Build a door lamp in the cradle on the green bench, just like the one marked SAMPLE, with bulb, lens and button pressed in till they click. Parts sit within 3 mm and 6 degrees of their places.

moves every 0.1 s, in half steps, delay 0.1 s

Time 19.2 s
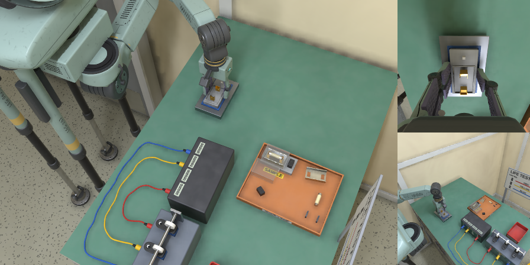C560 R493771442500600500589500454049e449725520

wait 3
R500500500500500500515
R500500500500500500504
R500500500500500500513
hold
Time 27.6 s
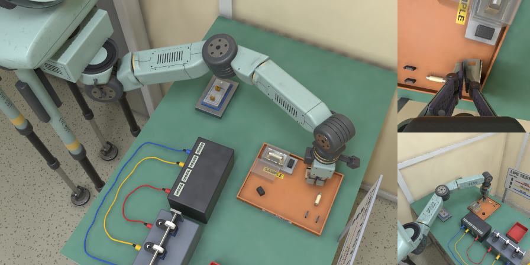C560 R558775366500600500526500597001e499722434

hold
hold
hold
hold
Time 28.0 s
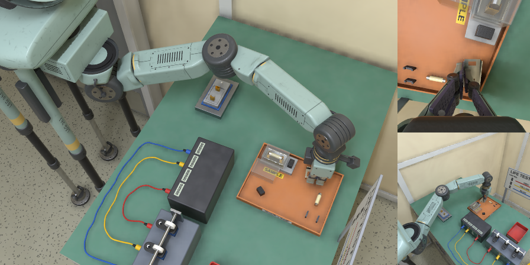C560 R558775366500600500526500597000e499722434

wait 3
R500498500
R500494500
R500488500
R499484498
R499478498
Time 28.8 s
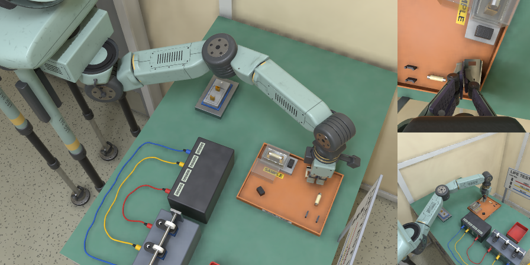C560 R558773367500600500526500597000e498721433

R500472500
R500466500
R500462500
R500456500
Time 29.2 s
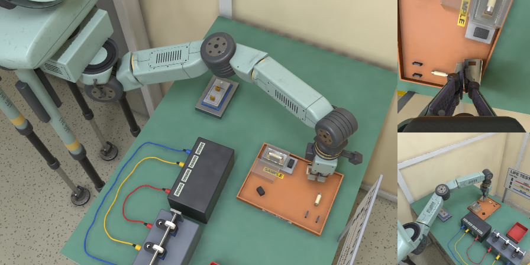C560 R558767366500600500526500597000e497718432

R501450502500502500500
R495446506500512500500
R489444512500524500500
R478446524500532500500
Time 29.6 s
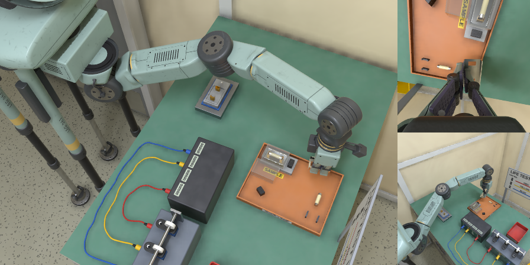C560 R558757367500600500531500595000e495713431

R469452535500534500500
R461466543500534500500
R457480549501536502500
R453492552501536502500
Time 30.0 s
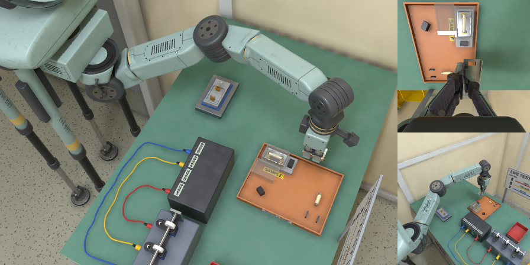C560 R551748374501600500554500584000e494708444

R453496552501536502500
R453500552501536502500
R453500552501536502500
R453500552501536502500
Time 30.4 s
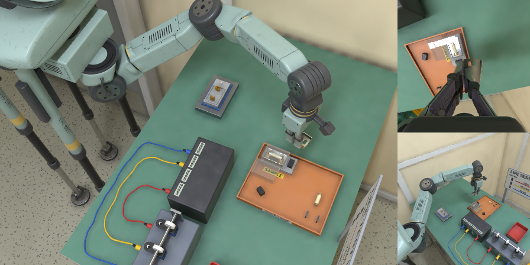C560 R541747385501600500574499568000e490706460

R451498553501536502500
R453498550501534502500
R451498551501536502500
R451500553501536504500
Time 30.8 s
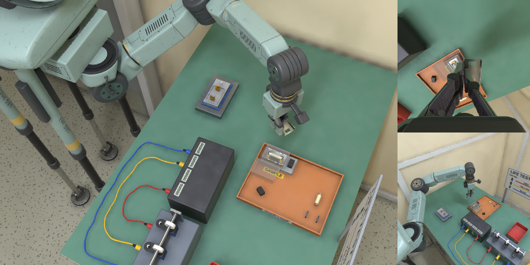C560 R529746397501600500590499543000e486706474

R452500555501536502500
R455500552501536502500
R453498552501536502500
R451498553501536502500
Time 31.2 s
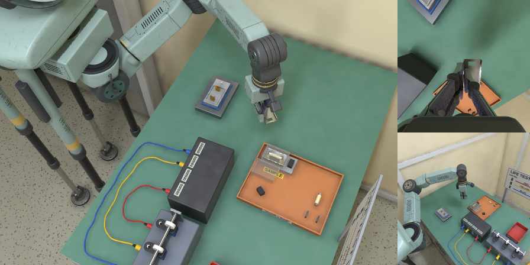C560 R521746407501600500598499521000e480709486

R451498553501536502500
R453500550501534502500
R451500553501536502500
R453500552501536502500e463514549
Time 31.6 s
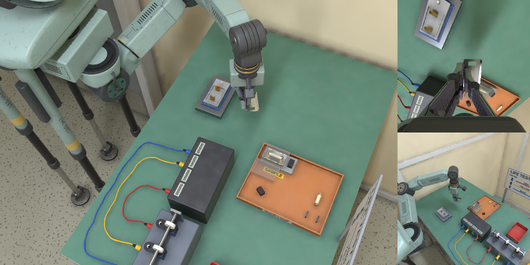C560 R510746417501600500600499496000e474713497

R455498552501536502500e452494546
R453500552503536501500e450498547
R455504550501534502500e447502546
R457512549501532502500e443502545
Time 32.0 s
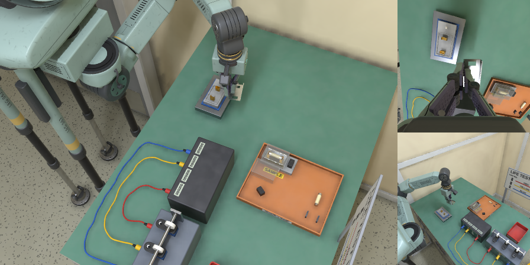C560 R499746429500600500594500467000e463713507

R460518546501528502500e440498542
R466526538500518500500e442496535
R474532531e453504529
R480536523
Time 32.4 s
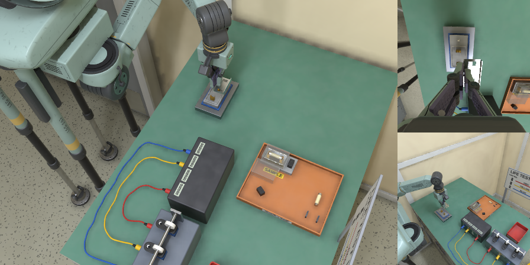C560 R492751438501600500589499454000e451713515

R484536517
R489534512
R490528509
R494522508
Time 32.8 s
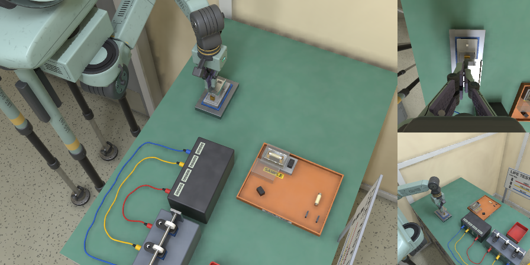C560 R489758440500600500589500454000e448718518

R496514508
R497510505
R497508503
R498504501
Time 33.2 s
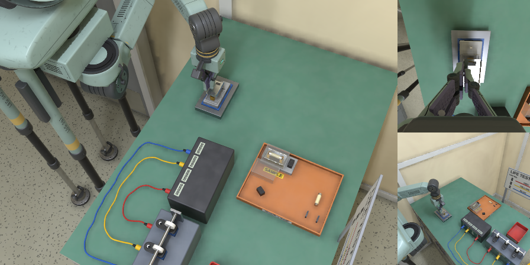C560 R488761441500600500589500454000e447720519

hold
hold
hold
R501502497
R501504497
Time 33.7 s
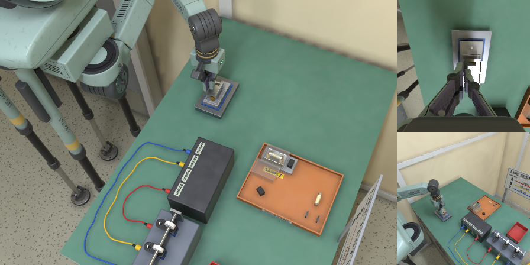C560 R488761441500600500589500454000e447720519

R501506497
R500508500
R500508500
R500506500
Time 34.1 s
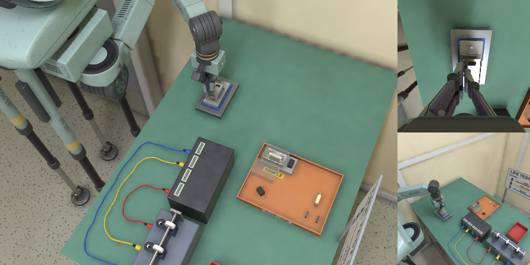C560 R488763441500600500589500454000e447720519

R500506500
R500506500
R498504501
R498504501
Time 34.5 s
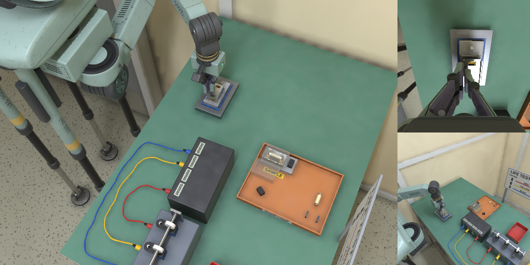C560 R488764441500600500589500455000e447721520

R500504500
R500504500
R500504500
R500504500
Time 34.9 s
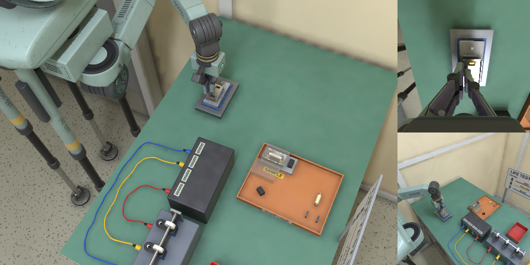C560 R488764441500600500589500454000e447721520

R500504500
R500506500
R500510500
R500510500
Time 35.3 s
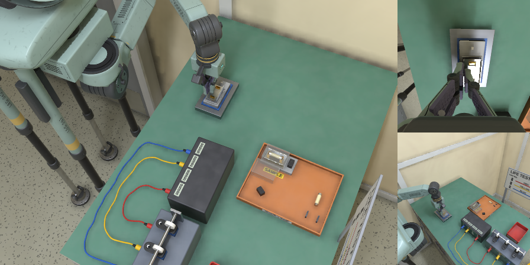C560 R488766441500600500589500454000e447722520

R500508500
R500506500
R500506500
R500506500
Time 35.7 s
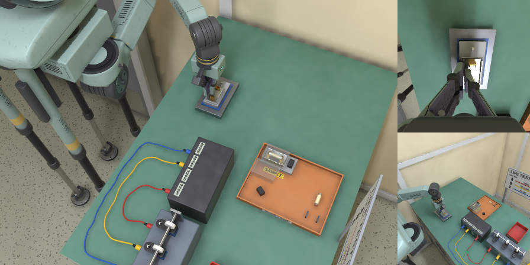C560 R488768441500600500589500454000e447723520

R500506500
R500504500
R500500500
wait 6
R500502500500500500514
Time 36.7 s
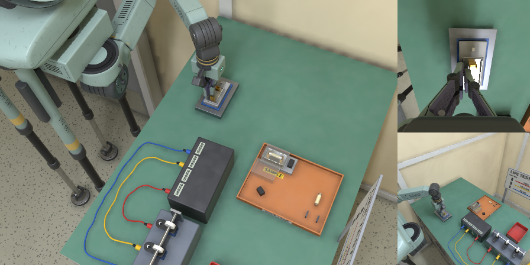C560 R488768441500600500589500454000e447723520

R500502500500500500507
hold
hold
hold
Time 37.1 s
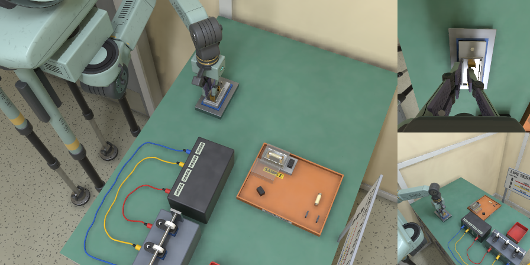C560 R488768441500600500589500454013e447723520

hold
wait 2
R500498500
R502494499
R502486499
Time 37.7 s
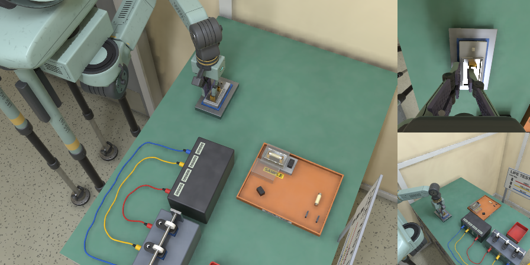C560 R488768441500600500589500454013e447723520

R500480500
R498472501
R498466501
R500460500
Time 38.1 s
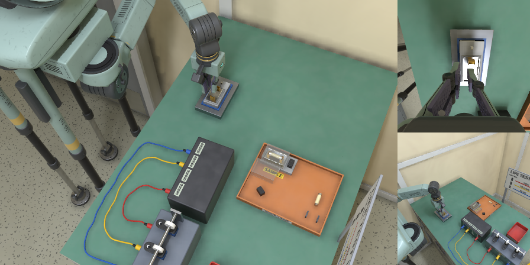C560 R488762441500600500589500455013e447720519

R501454497
R508448491
R515448481
R527454465
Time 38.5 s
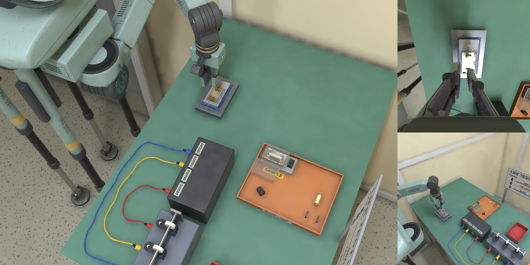C560 R490751439500600500589500454013e449715516

R539468450
R546482440
R550492437500500500500
R551498434e556476443
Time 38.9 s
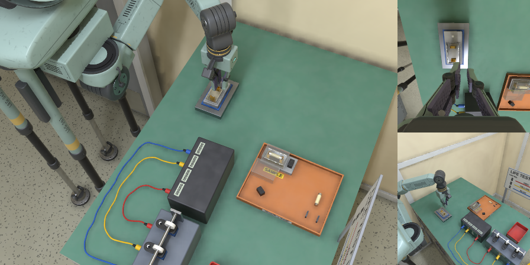C560 R499747428500600500589500454013e461709506

R551502436e551480442
R551502436e549486443
R551502434499500498503e551490440
R549502435499500498503e548492439
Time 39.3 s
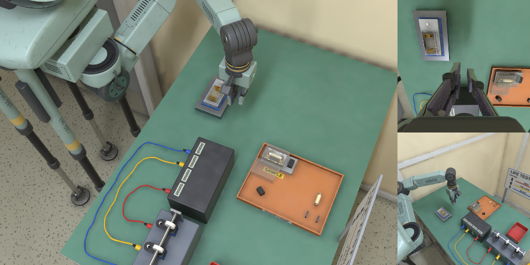C560 R510747414499600500589501454013e472705493

R549504435e544494438
R551504434
R552502432
R551502434
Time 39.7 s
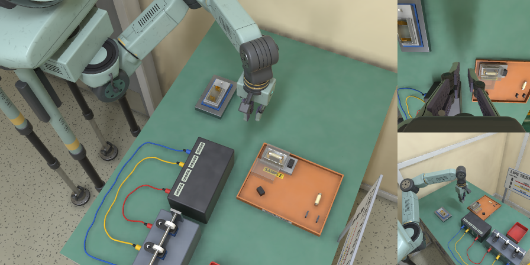C560 R520747400499600501589501454016e482704479

R549502435
R551504434499500498503
R553506433
R551506436
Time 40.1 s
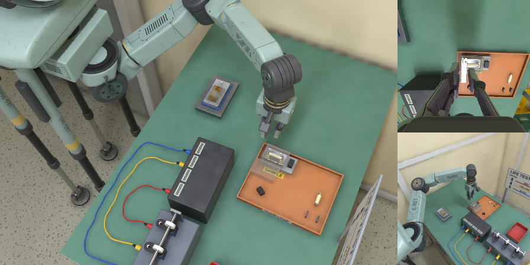C560 R531748387499600501589501454019e489705464

R551504436
R551502434
R551504434
R551504434
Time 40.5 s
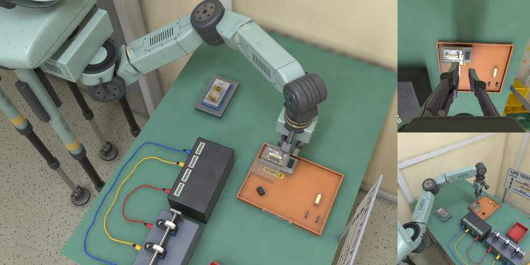C560 R542748373499600501589501454019e494708446

R551504436
R551508436
R551516434
R543532443
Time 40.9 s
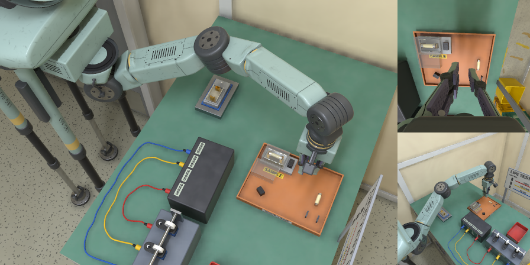C560 R552749359499600500589501454019e494712423

R536546453
R524558470499500498500
R513562481
R506560494
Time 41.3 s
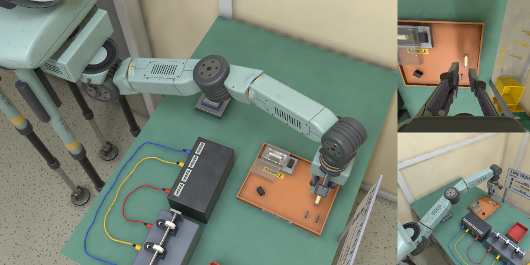C560 R557760352499600500589501454019e494719412

R504554499
R503546501
R501538502
R501530502
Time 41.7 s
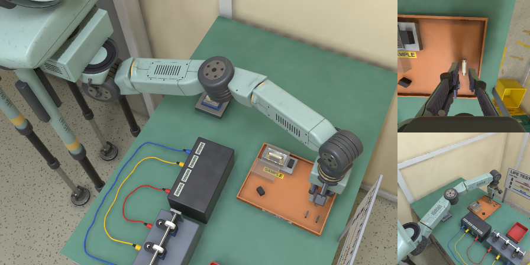C560 R558770352500600500589500454019e496723416

R502522499
R500516500
R500510500
hold
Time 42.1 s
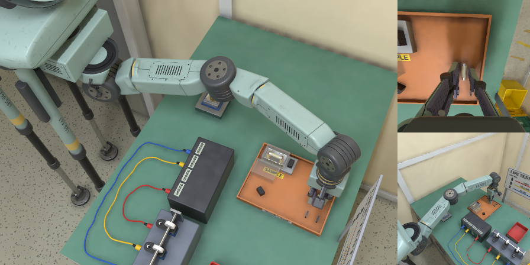C560 R558774352500600500589500454019e497725417

hold
R500500500
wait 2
R500504500
R500506500500500500496
R502508499
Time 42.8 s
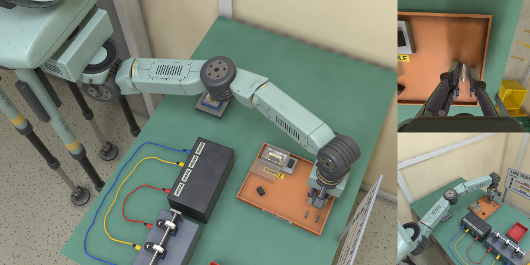C560 R558774352500600500589500454019e497725417

R502506499
hold
hold
R501500502500500500497
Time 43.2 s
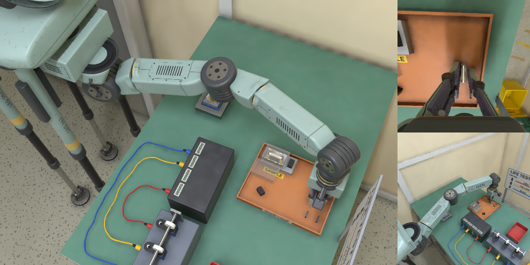C560 R558775352500600500589500454015e497725417

hold
R500502500500500500496
hold
hold
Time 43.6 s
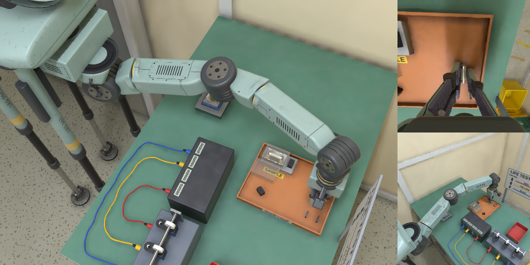C560 R558775352500600500589500454010e497725417

hold
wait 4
R500498500
R500492500
R500482500
